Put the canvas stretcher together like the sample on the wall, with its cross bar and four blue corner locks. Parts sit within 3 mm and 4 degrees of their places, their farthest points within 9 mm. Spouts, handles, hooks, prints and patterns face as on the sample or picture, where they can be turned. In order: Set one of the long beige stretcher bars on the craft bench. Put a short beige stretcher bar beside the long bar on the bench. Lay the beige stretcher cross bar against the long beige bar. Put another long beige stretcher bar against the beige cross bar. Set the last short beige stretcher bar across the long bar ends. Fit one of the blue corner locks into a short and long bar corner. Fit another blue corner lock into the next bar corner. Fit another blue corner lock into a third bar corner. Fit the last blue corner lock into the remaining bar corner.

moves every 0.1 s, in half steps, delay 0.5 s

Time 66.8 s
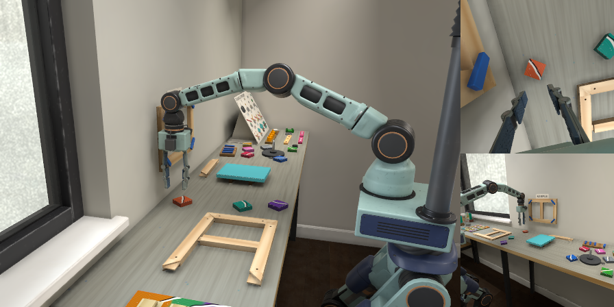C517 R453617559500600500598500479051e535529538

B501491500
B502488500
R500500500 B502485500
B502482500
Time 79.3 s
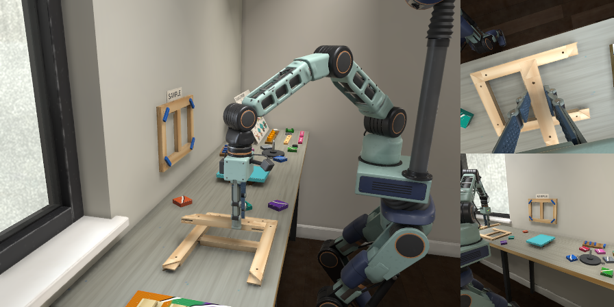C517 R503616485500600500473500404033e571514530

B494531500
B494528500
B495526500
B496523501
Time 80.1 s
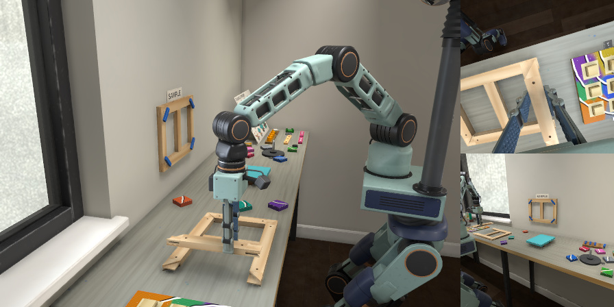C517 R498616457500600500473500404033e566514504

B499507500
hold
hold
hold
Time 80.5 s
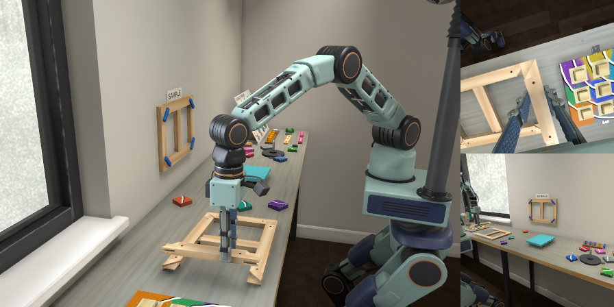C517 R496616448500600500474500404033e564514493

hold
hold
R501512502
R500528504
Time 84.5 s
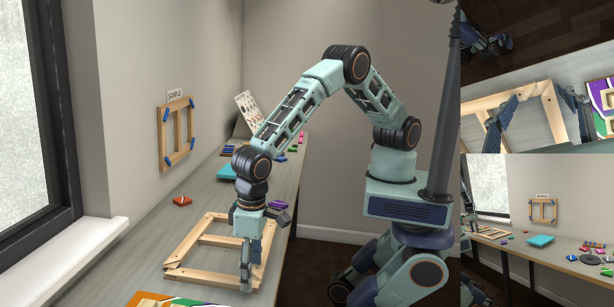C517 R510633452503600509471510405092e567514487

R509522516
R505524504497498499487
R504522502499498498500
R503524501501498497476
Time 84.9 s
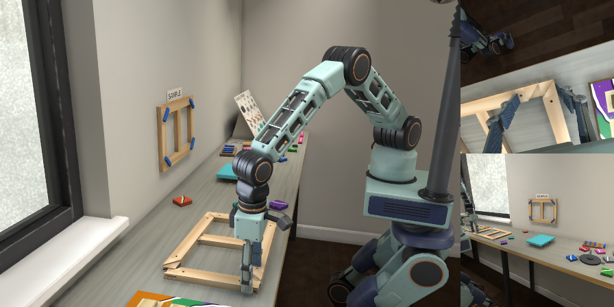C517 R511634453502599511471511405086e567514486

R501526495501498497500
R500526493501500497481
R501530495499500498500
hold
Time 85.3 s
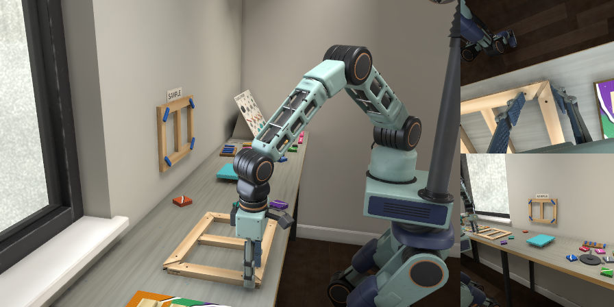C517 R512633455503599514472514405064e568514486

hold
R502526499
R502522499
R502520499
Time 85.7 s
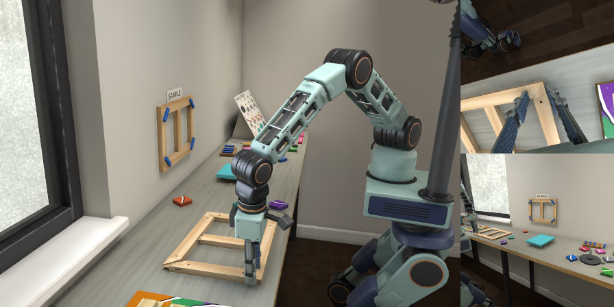C517 R512633455504598518473519405038e567516484

R502518499
R501512497497500499521
R499500491
R499486489
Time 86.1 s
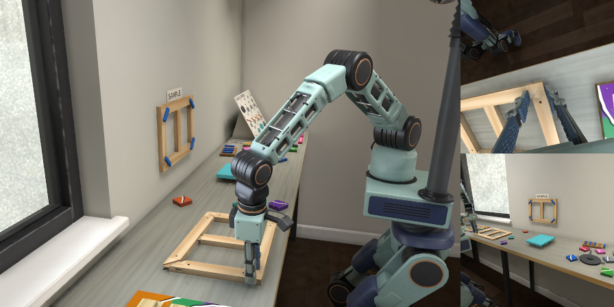C517 R512633455505598519474519406038e567517484

R497474495
R499470503
R501474506
R501478506
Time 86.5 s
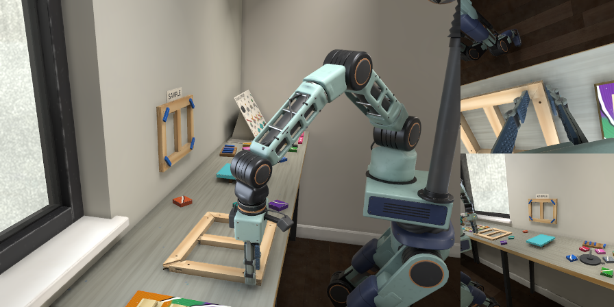C517 R511633454505598519474519405046e567516484

R500486504
hold
hold
hold
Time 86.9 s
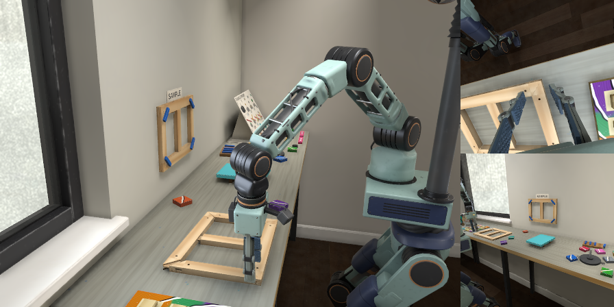C517 R511628454505598518474518405059e568514485

R502490499
R498476501500498500500
R491464508497490499500
R483464519496482498500
R475476528495474496500
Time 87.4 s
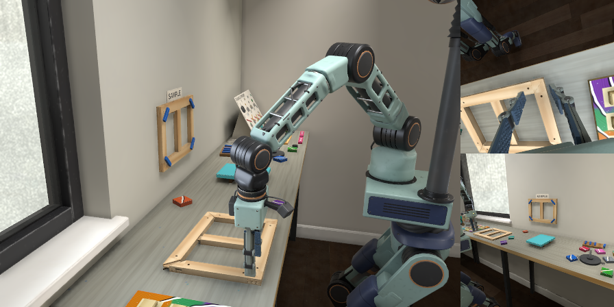C517 R511626454505598518474518405059e569512486

R468490532495468496500
R467500535495466496500
R469502534494466497500
R469502534494466497500
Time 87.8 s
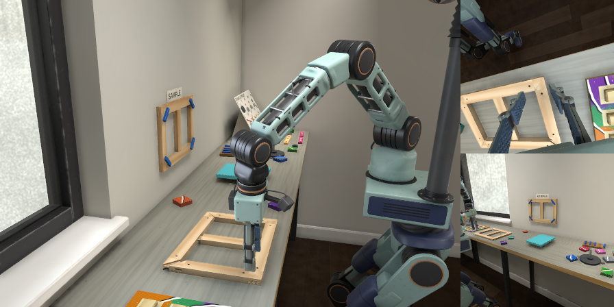C517 R511621455504598517477518404059e570510488

R467500535495466496500
R467500535496466498500
R468500532495466499500
R469500534495464499500
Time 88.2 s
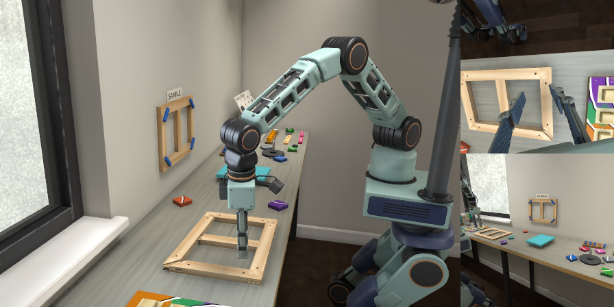C517 R505618462504599515499515401059e567508494

R469500534495466499500
R467500535495466499500
R466500533495466499500
R469500534495466499500
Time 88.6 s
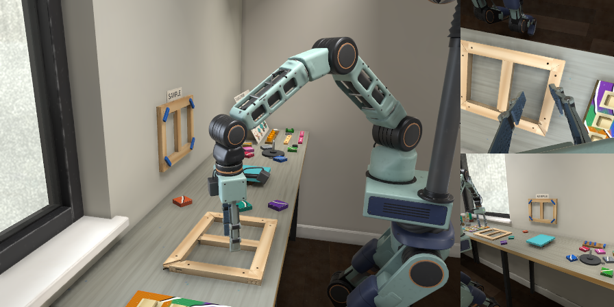C517 R497618470503599511528510404059e562509502

R469500534496466500500
R469500534496466500500
R466500533496466500500
R467500535496466500500
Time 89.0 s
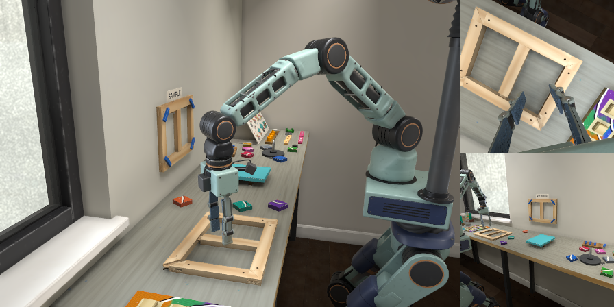C517 R491618476502600508549506413059e559510507

R469500534496466500500
R469500534496466500500
R469500534496466500500
R470500531497468502500
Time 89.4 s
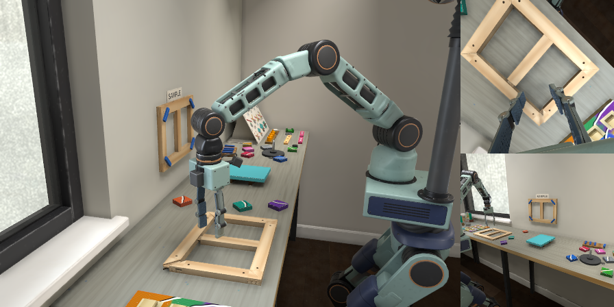C517 R484618484501600505570503428059e555512513

R474502527497472502500
R481500520498480501500
R489500513498488501500
R496500505500494500500
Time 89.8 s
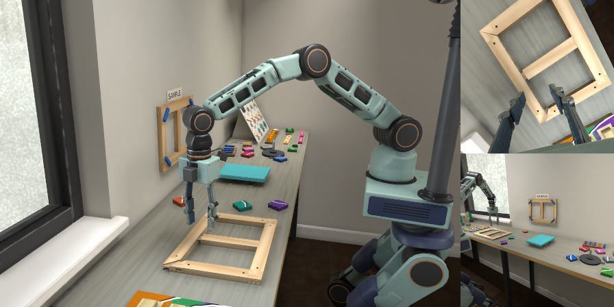C517 R477618491501600502586501449059e551515520

R498500501
hold
hold
hold
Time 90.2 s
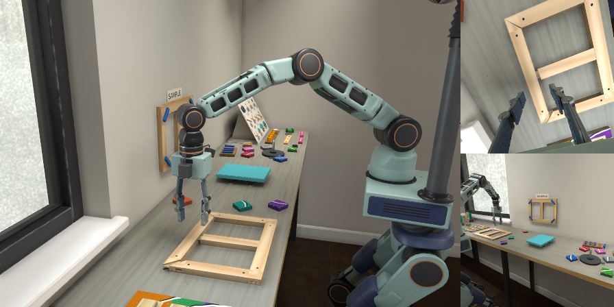C517 R472618497500600500595500467059e549518525

B500504500
B499510500
B497518500
B496524500
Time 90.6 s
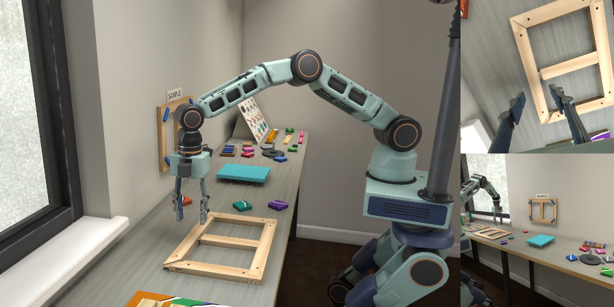C517 R471618498500600500595500470059e548519525

B496529500
B496532500
B495533500
B495533501
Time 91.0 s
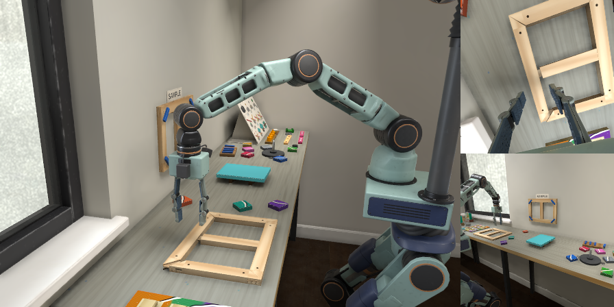C517 R470618495500600500595500470059e548518523

B496530501
B496526500
B497520500
B498513500
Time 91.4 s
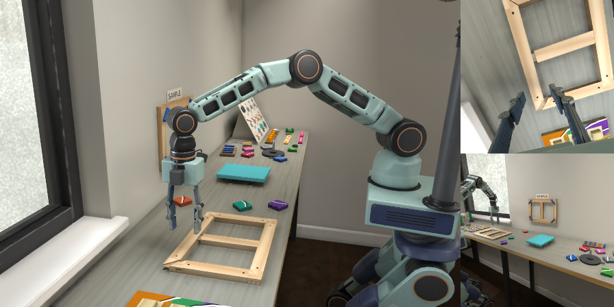C517 R467618482500600500595500470059e545518512

B499506500
hold
hold
hold
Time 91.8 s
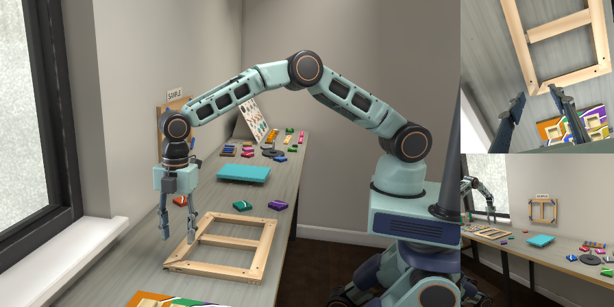C517 R465618470500600500595500470059e542518499

hold
R500510500499500498521
R500520500499498494500
R500540500496496489500
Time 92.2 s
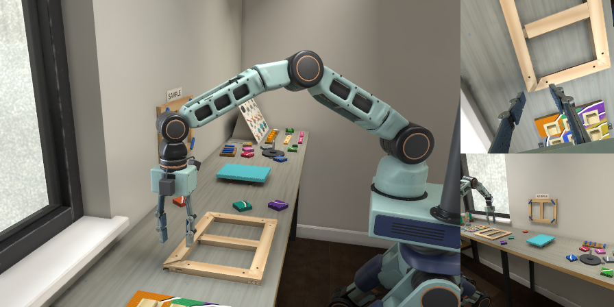C517 R464618468500600500595500470059e542518495

R500554500495494487500
R498558501496496489500
R498550501498498492500
R500538500
R502528499
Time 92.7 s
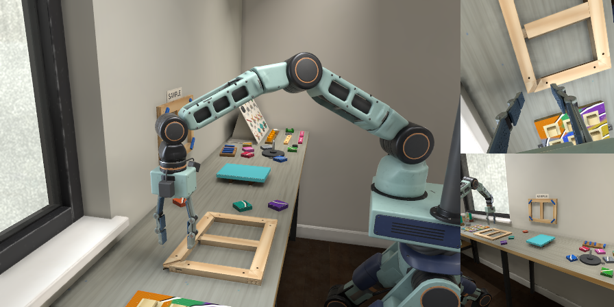C517 R464620468502600500596498470071e540521495

R504520500
R504522500500500500492
R506528499500498500500
R507530500501498502483
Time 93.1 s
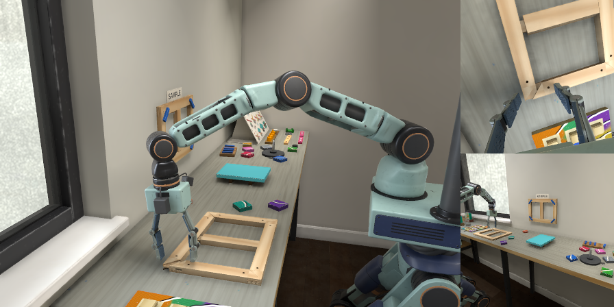C517 R464632468511599497596488474080e534533495

R506530499501498502500
R503532501501498502481
R499532503501498502500
R497532502501498502478
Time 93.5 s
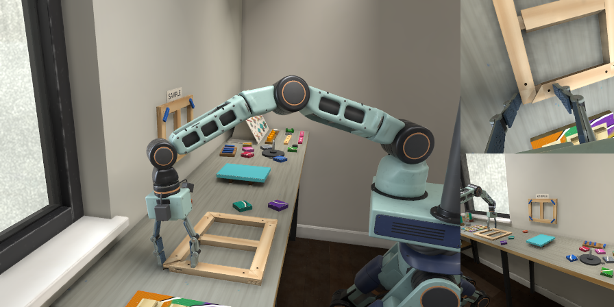C517 R465634467512599497596488474080e534534495

R495534503500498500500
R495536503500500500490
R498538504501500502490
R501540502503500505490
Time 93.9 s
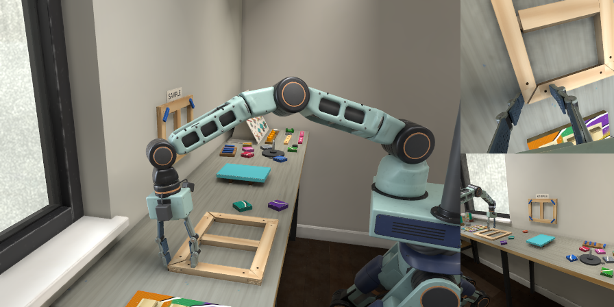C517 R467634467515599496596485475062e534535495

R501536502502500503490
R501534502502500503490
R501530502
R503528501503500505490
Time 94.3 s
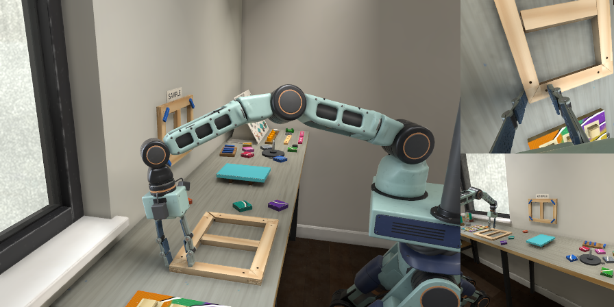C517 R465633467519598494595480476049e532540495

R503524501503500505490
R501520502503500505513
R496506500504500507500
R489490501
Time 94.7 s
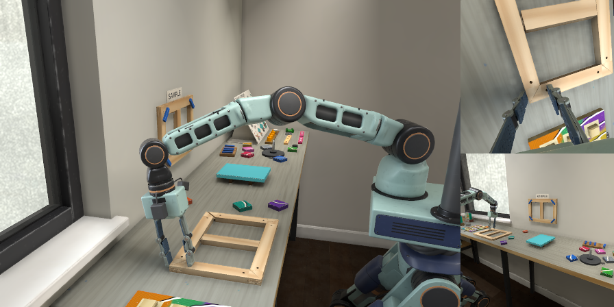C517 R465633467520598494595479476047e532541495

R494476501
R500470500
R503472498
R503476498
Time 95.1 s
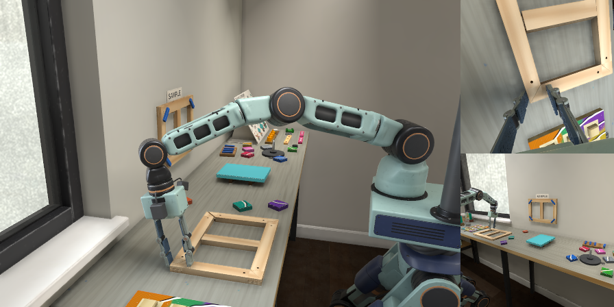C517 R465633467520598494595479476044e532542495

R503484498
hold
R500500500
hold
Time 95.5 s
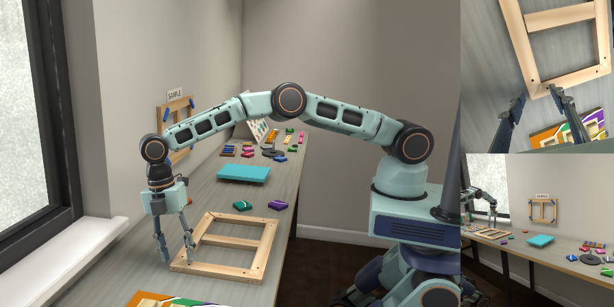C517 R465630467518598495595482476059e533538495

R501500502500500500536
R503502510500498500500
R507502521501496502500
R515502542500492504500
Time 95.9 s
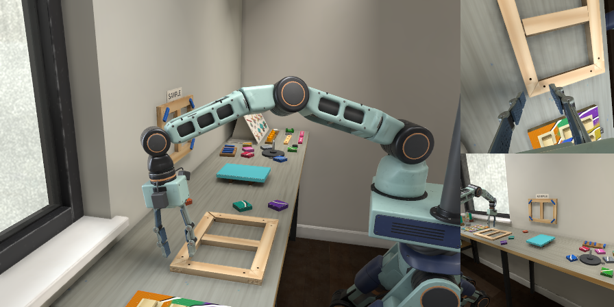C517 R465626467517598496595482476059e534534495

R523504561500488504500
R530504577500486504500
R533506582501484506500
R533506585501484506500
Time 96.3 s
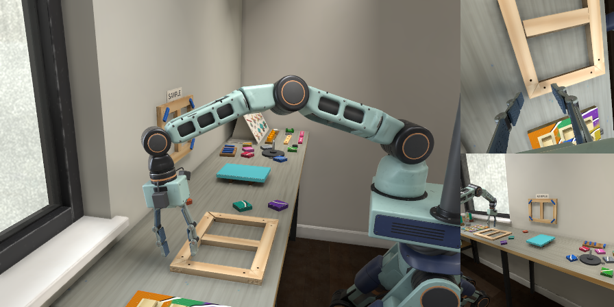C517 R466627469517598496596482477074e534534496

R532508581501484506500
R523518561500488504500
R514528536501492502500
R504530516
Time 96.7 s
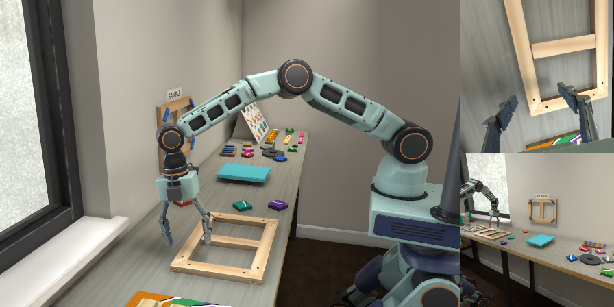C517 R471627482514599498598486485095e538524504

R503526505
R503522501
R506520499500500500493
R503520498
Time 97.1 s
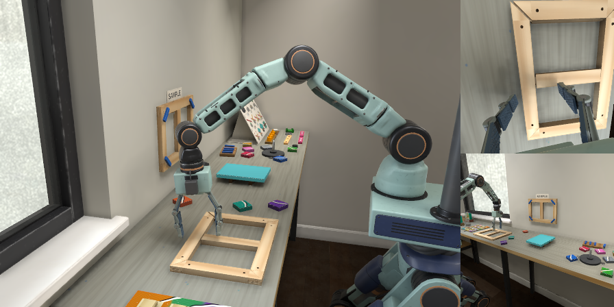C517 R477630498509600499599491496095e544516514

R501522497501498502485
hold
R495524499499500503484
R492522498
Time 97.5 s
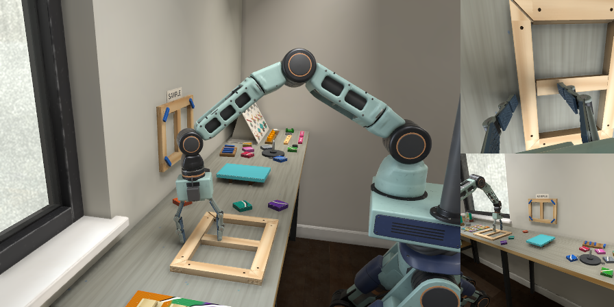C517 R478635499510600500599490496095e542518515

R493524500499498505482
R499528498499498505500
hold
R504528500
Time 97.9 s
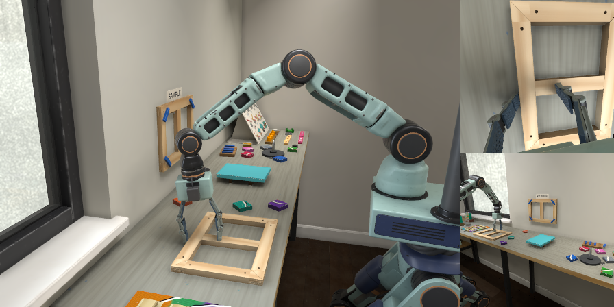C517 R479634499512599500599488497084e542519514

R504524500
R504522500
R503518498500498507504
R503516498
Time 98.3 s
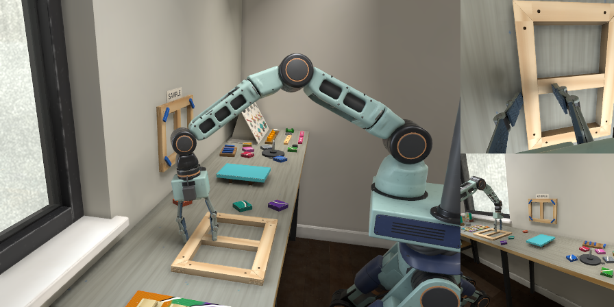C517 R477634499515599500599485496070e540521514

R502510499499498505519
R498498501
R492486502
R494474501500498507500
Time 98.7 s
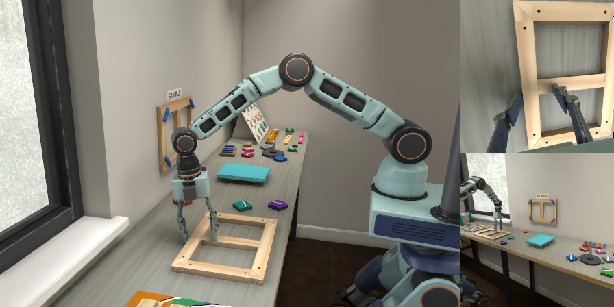C517 R477634499514599500599486496070e541521514

R500470500
R505472497
R505476497
R503484498
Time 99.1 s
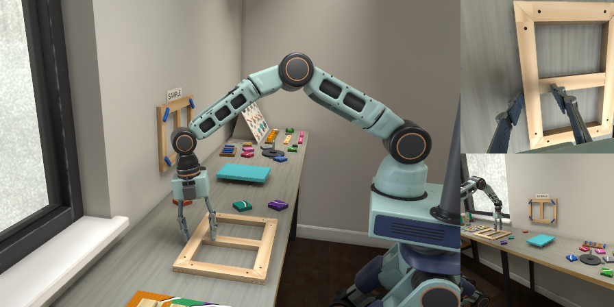C517 R477633499514599500599486496064e541521514

hold
hold
hold
R502494508500502500500
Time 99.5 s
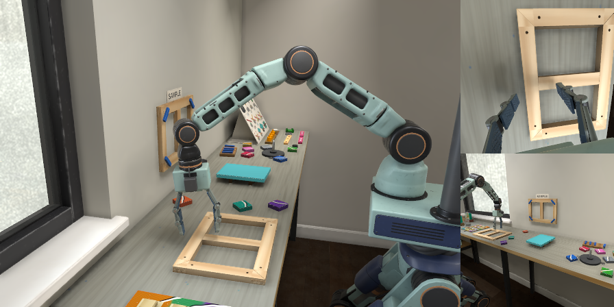C517 R477627498511599500599489497089e544515514

R503484517501504502500
R505466529500508504500
R508452542501512506500
R512440553501514506500
R513432559501516506500
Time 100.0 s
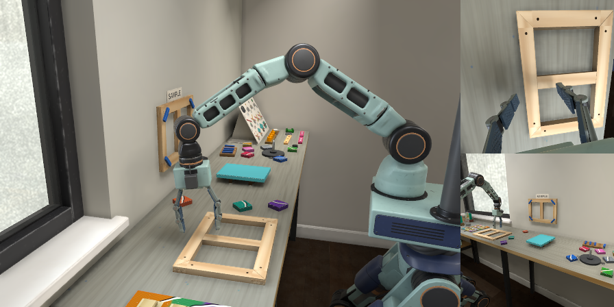C517 R477626498511599500599489497089e544515514

R512428562501518506500
R511430560501518506500
R510438554500514504500
R511446547500512504500
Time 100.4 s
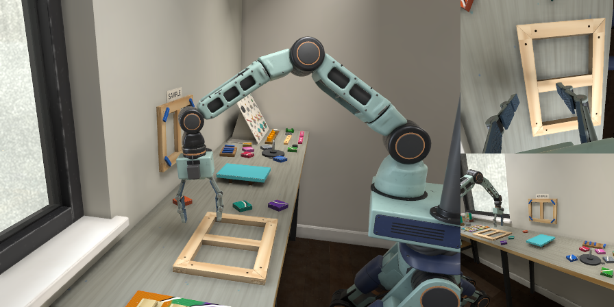C517 R478619504508600500599492491089e549509517

R507462533500510504500
R504478519501506502500
R501490511
hold
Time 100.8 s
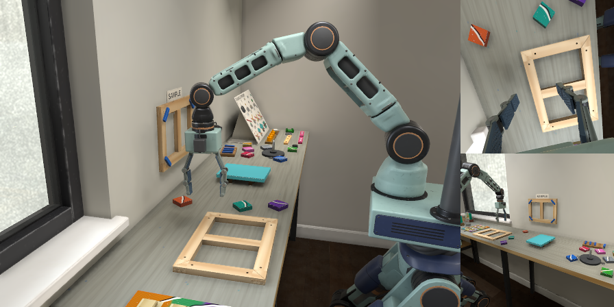C517 R481602519502600500597498477089e561498521

hold
hold
R499504505500504500460
R496506514500510500460
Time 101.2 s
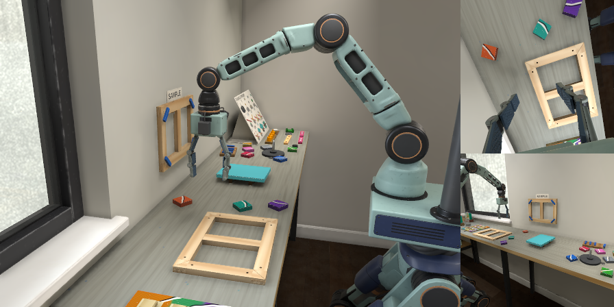C517 R483595525500600500596500471089e565495522

R494510526500518500460
R492516539500526500460
R490520547500532500460
R489520553500536500471
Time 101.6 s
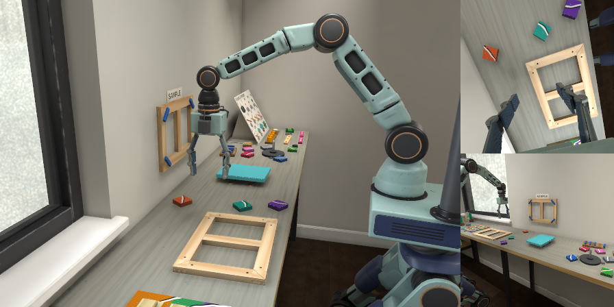C517 R483595525500600500596500471089e565495522

R490520554500536500500
R490520554500536500500
R489520553500538500500
R489520553500538500500
